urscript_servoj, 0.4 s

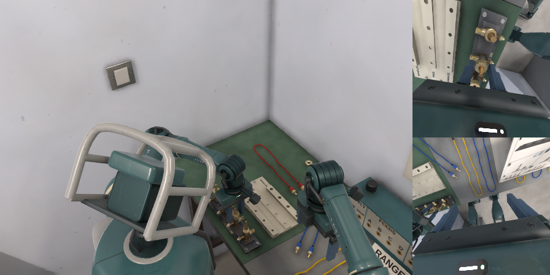R joints 99 22 -74 98 -78 108 -101, 413 -51 268, 0 0 -100, 0 -100 0, 110. L joints 57 64 -62 132 -103 97 162, 335 245 77, 1 1 -100, -99 -16 -1, 33. Torso joints 350. Base. Camera -5 -517 1096, 26 73 -64, 92 -39 -8
servoj([1.7362, 0.3808, -1.2909, 1.7060, -1.3635, 1.8828, -1.7615]) # right
rq_move(0) # right
servoj([0.9987, 1.1237, -1.0898, 2.3008, -1.7932, 1.6956, 2.8310]) # left
rq_move(178) # left
set_torso([0.350])
set_base([0.000, 0.000, 0.0000])

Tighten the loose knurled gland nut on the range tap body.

servoj([0.9976, 1.1248, -1.0890, 2.3006, -1.7921, 1.6948, 2.8178]) # left
rq_move(222) # left
